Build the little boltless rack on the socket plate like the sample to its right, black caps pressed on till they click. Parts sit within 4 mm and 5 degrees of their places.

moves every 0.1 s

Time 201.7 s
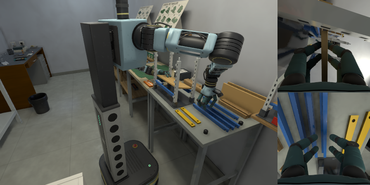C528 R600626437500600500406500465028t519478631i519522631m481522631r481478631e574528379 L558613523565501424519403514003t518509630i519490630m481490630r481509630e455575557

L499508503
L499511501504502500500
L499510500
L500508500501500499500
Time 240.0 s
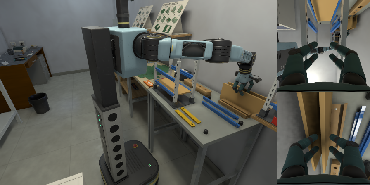C528 R659610449523597508409524467028t519478631i519522632m481522631r481478631e583537405 L544568549532534412594500534030t518523631i519477631m481477631r481523631e451547580

R499508499
hold
hold
hold
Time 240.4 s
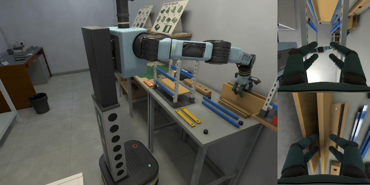C528 R659612449523597508409525467028t519478631i519522632m481522631r481478631e583538406 L544568549532534412594500534030t518523631i519477631m481477631r481523631e451547580

hold
Rt500506500i500494500m500496501r500505500
hold
Rt500506500i500494500m500495500r500505500
Rt500506500i500494500m500494500r500505500
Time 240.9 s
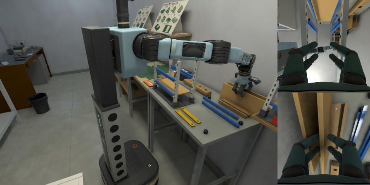C528 R659612449523597508409525467016t519484631i519516632m481518631r481483631e583538406 L544568549532534412594500534030t518523631i519477631m481477631r481523631e451547580

Rt500506500i500494500m500494500r500505500
Rt500506500i500494500m500494500r500505500
Rt500506500i500494500m500494500r500505500
Rt500501500i500499500m500494500r500505500
Ri500499499m500499499r500506500
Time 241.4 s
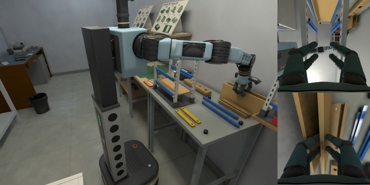C528 R659612449523597508409525467007t519489632i519512632m481512632r481488632e583538406 L544568549532534412594500534030t518523631i519477631m481477631r481523631e451547580

Rt500516492i500477488m500479489r500520490
Rt500529482i500460471m500462472r500537473
Rt500536473i500451454m500452455r500545456
R499494500i500453455m500453456r500544457
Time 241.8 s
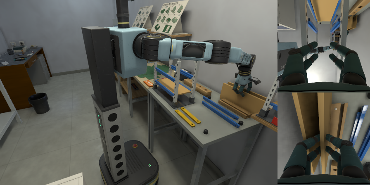C528 R659612449523597508409524467003t519491631i519510631m481510631r481491631e583538406 L544568549532534412594500534030t518523631i519477631m481477631r481523631e451547580

R499485500t499534475i500453456m500454457r500544458e501490501
R498474500
R497465499
R490456500501500500500
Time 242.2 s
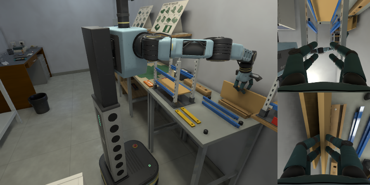C528 R658608449523597508409524467003t518491631i519510631m481510631r481491631e583534404 L544568549532534412594500534030t518523631i519477631m481477631r481523631e451547580

R480448500
R470443500500500501500
R464438499499500502500
R461437500
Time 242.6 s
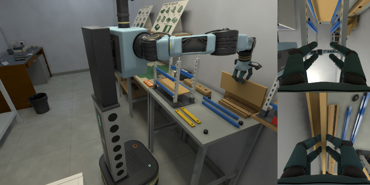C528 R651589449522597508409524467002t518492630i519511631m481511631r481492630e581525395 L544568549532534412594500534030t518523631i519477631m481477631r481523631e451547580

R461437500499500503500
R460437500
R460437500499500503500
R460437500499500503500t500532477m500454456r500543459
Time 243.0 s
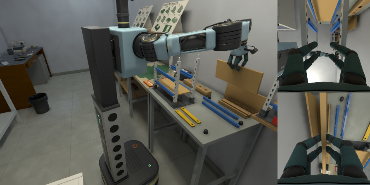C528 R638568450520598508408522467002t518492630i519511631m481511631r481492630e577518387 L544568549532534412594500534030t518523631i519477631m481477631r481523631e451547580

R460438500e491478493
R460438500499500503500
R460438501
R460437501499500503500
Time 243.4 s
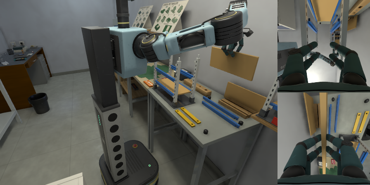C528 R625548450518598507408519467002t519492630i519511631m481511631r481492630e574512384 L544568549532534412594500534030t518523631i519477631m481477631r481523631e451547580

R460437500
R460438501499499503500
R459439502499499503500
R456444507499500503500e490471512
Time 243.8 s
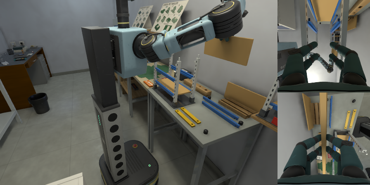C528 R613527451516599506407517466002t519492630i519511631m481511631r481492630e571505385 L544568549532534412594500534030t518523631i519477631m481477631r481523631e451547580

R451453514498500503500e485464513
R449468523498500503500e485465515
R449488532499500503500e490474517
R453507538499500503500e496484519
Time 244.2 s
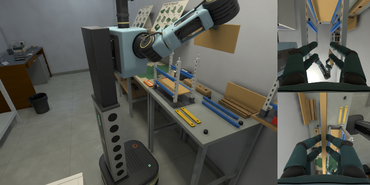C528 R597516457513599505407514466002t519492630i519511631m481511631r481492630e567494389 L543568549532534412594500534030t518523631i519477631m481477631r481523631e451547580

R458522541
R462530541499500503500
R464534541
R465536541500500503500
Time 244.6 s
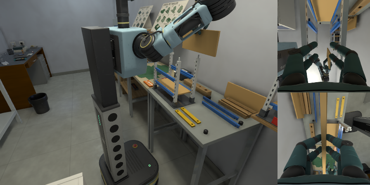C528 R584524471511599503407511466002t519492630i519511631m481511631r481492630e568492397 L544568549532534412594500534030t518523631i519477631m481477631r481523631e451547580

R465536541t500532478i500452455
R465536541500500502500
R466536541500500502500
R466536541500500503500
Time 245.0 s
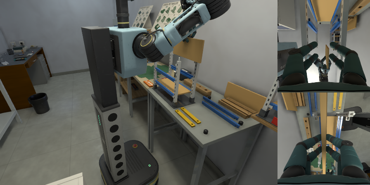C528 R573537485509600502406509466002t519492630i519511631m481511631r481492630e570492408 L544568549532534412594500534030t518523631i519477631m481477631r481523631e451547580

R467536540
R470532536
R475526528
R482517519501499501500
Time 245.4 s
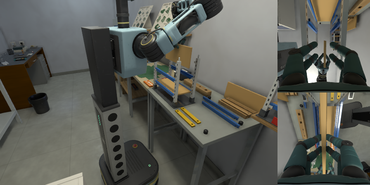C528 R563548498507600502406507466002t519492630i519511631m481511631r481492630e570493421 L544568549532534412594500534030t518523631i519477631m481477631r481523631e451547580

R490509510
R495503503500500501500
hold
hold
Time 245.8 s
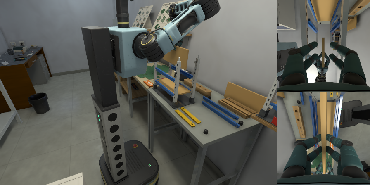C528 R561550501506600502406506466002t519492630i519511631m481511631r481492630e569493424 L544568549533534412594500534030t518523631i519477631m481477631r481523631e451547580

hold
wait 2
R500499497
hold
R500499497
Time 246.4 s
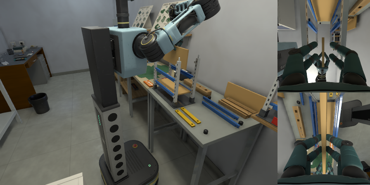C528 R561550501506600502406506466002t519492630i519511631m481511631r481492630e570493424 L543568549533534412594500534030t518523631i519477631m481477631r481523631e451547580

hold
hold
Rt500531479i500452454m500453455 L502498490
L505497480500500501500
L508496470
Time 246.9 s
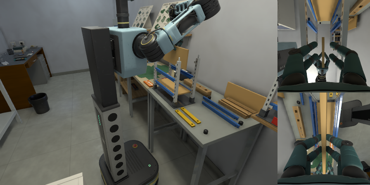C528 R561550501506600502406506466002t519492630i519510631m481511631r481492630e570493424 L544568547532534412594500534030t518523631i519477631m481477631r481523631e451547580

L510496464
R500499498 L512497462
L512498462
L512499463
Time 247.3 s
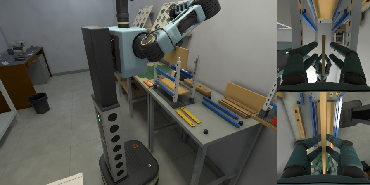C528 R561550501506600502406506466002t519492630i519510631m481511631r481492630e570493424 L548567535532534412594501534030t518523631i519477631m481477631r481523631e454549580

L512499464
L511499468
L509499472
L505499481
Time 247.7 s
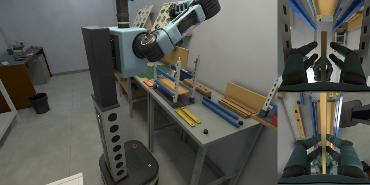C528 R561550501506600502406506466002t519492630i519510631m481511631r481492630e570493424 L552567524532534412594501534030t518523631i519477631m481477631r481523631e458550579

hold
hold
hold
hold
Lt500494500i500506500m500505500r500495500
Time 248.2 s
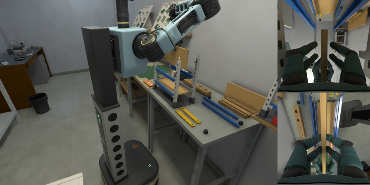C528 R561550501506600502406506466002t519492630i519510631m481511631r481492630e570493424 L553567522532534412594501534030t518523631i519477631m481477631r481523631e459551579

hold
Lt500494500i500506500
Lt500494500i500506500m500505500r500495500
Lt500494500i500506500m500505500r500495500
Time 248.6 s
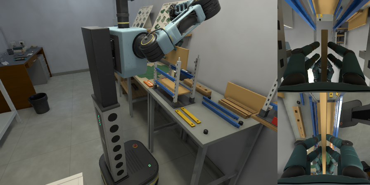C528 R561550501506600502406506466002t519492630i519510631m481511631r481492630e570493424 L553567522532534412594501534017t518516631i519483631m481482631r481518631e459551579

Lt500494499i500506499
Lt500494499i500506499m500505500r500495500
Lt500499500i500506500m500505500r500495500
Rt500531480i500452453m500453454r499543458 Li500501500
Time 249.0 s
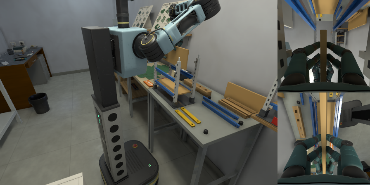C528 R561550501506600502406506466002t519492630i519510631m481511631r481492630e570493424 L553567522532534412594501534007t518511631i519488631m481487631r481513631e459551579

Lm500505500r500495500
Lt500492497i500511495m500509496r500490496
Lt500479489i500531482m500528483r500471483
L500500498t500469479i500543465m500541466r500458466
Lt500467476i500545459m500543461r500456460
Lt500468477i500544460m500543462r500457461
Lt500469478
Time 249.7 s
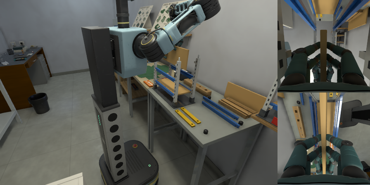C528 R561550501506600502406506466003t519491630i519511631m481511631r481492630e570493424 L553567522532534412594501534003t518509630i519490631m481491630r481509630e459551579

Lr500458462
Li500544460
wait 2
Rt500517492i500470482m500470482r500527483
Rt500501500i500501500m500499500r500499500
Rt500498500i500502500m500502500r500498500
Rt500496500i500504500m500504500r500496500 L499499499
Rt500490500i500509499m500509499r500490500
Rt500488500i500510499m500511499r500487500
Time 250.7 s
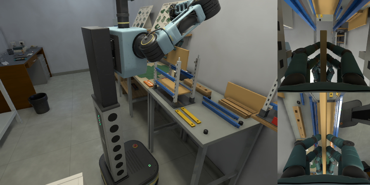C528 R561550501506600502406506466010t519488631i519514632m481514631r481488631e570493424 L553567522532534412594501534003t518509630i519490631m481491630r481509630e459551579

Rt500491500i500507499m500507499r500491500
Rt500496500i500503500m500503500
Rr500499500
hold
R499495498
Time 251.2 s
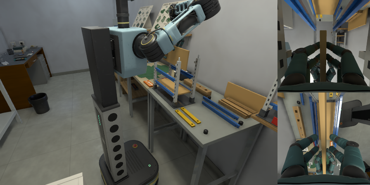C528 R561550501506600502406506466028t519478631i519522631m481522631r481478631e570493424 L553567522532535412594501534003t518509630i519490631m481491630r481509630e459551579

R499487498
R501477493
R505470483
R511470469 L500501498501500497500
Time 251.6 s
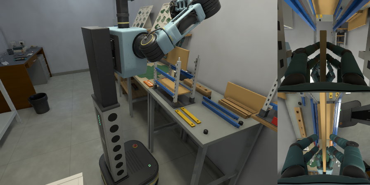C528 R562544499506600502406506466028t519478631i519522631m481522631r481478631e569492422 L553567522532535412594501534003t518509630i519490631m481491630r481509630e459551579

R516477454 L501504498502499493500
R519486445 L502508498504499486500
R520493443500500500500 L502511499506498480500
R517497450 L502515500508498476500
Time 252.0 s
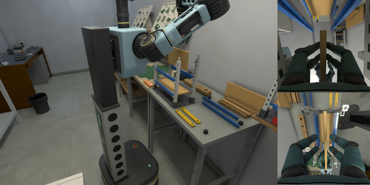C528 R568538483506600503406507466028t519478631i519522631m481522631r481478631e570493406 L554570522537534414593487535003t518509630i519490631m481491630r481509630e457552579

R513499460 L502516500509498474500
R508500473e498506476 L503517500509498473500
R504500485 L503517501509498472500t500470479m500543461r500457461
L503517501509498472500
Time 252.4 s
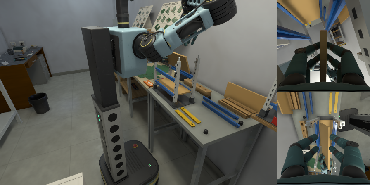C528 R571538473506600503406507466028t519478631i519522631m481522631r481478631e570496396 L555575522549530418583456534003t518509630i519490631m481490630r481509630e452556578

L502517500509498472500
L502516500508498472500
L502514500508499472500
L502513500509499472500
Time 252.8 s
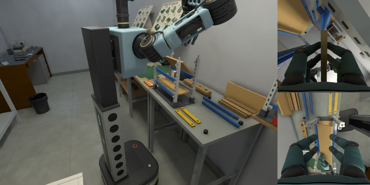C528 R571538472506600502406506466028t519478631i519522631m481522631r481478631e570496395 L557581523559521422564429529003t518509630i519490631m481490630r481509630e448562575

L502511500509499472500
L501510499509499472500e495522486
L501508500508499472500
L501507500508499475500
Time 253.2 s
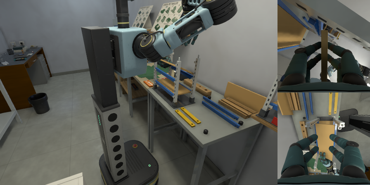C528 R571538472506600502406506466028t519478631i519522631m481522631r481478631e570495395 L557584523564511424541411522003t518509630i519491630m481490630r481509630e446569571

L501505500506499479500
L500503499504500485500
L499501499502500492500
hold
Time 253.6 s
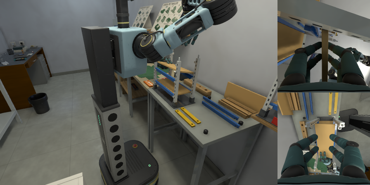C528 R571538472506600502406506466028t519478631i519522631m481522631r481478631e570495395 L558586523565501424519403515003t518509630i519491630m481491630r481509630e446574567

L499499499
hold
hold
hold
L499501500503501501500
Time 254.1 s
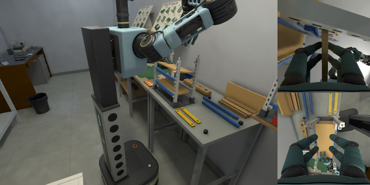C528 R571538472506600502406506466028t519478631i519522631m481522631r481478631e570495395 L558586523565501424519403514003t518509630i519491630m481491630r481509630e446574567

L498504500507503502500
L498508500
L498510499504502501500
L500510499
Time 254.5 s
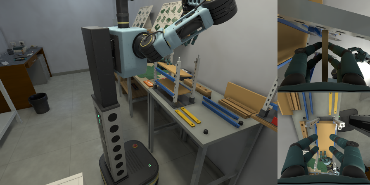C528 R571538472506600502406506466028t519478631i519522631m481522631r481478631e570495395 L557588523563507423521402508003t518509630i519491630m481491630r481509630e447573568

L500508499500500499500
L501505500501500497500
L502504500502500494500
L501504500503500491500
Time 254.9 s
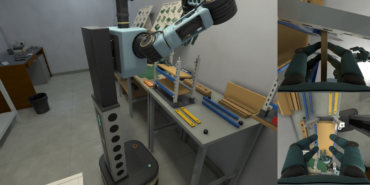C528 R571538472506600502406506466028t519478631i519522631m481522631r481478631e570495395 L558591523563507423518402506003t518509630i519491630m481491630r481509630e447574567

L500505500504500488500
L499505499505500487500
L498505499505500487500
L498504499503499491500
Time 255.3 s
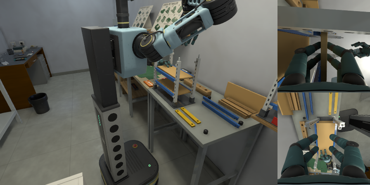C528 R571538472506600502406506466028t519478631i519522631m481522631r481478631e570495395 L558593524564502423503400500003t518509630i519491630m481491630r481509630e447578564

hold
Lt500470480i500544461m500543460
hold
hold
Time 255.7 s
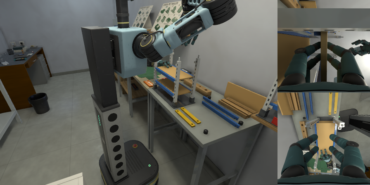C528 R571538472506600502406506466028t519478631i519522631m481522631r481478631e570495395 L558593524564500423499400500003t518509630i519490631m481490630r481510630e447579563

Lt500476486i500536474m500536473r500464473
Lt500491496i500514493m500514493r500486493
Lt500501500i500499500m500499500r500501500
Lt500503500i500497500m500497500r500503500
Lt500505500i500496500m500496500r500505500
Lt500512500i500488500m500489500r500512500
